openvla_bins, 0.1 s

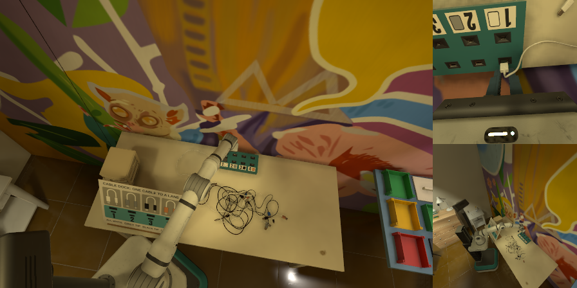R 66 36 1567, -2 23 97, -99 -16 2, 14. Base. Camera 2194, 6 -48 -87

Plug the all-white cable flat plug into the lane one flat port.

129 127 126 128 128 128 1 128 128 128
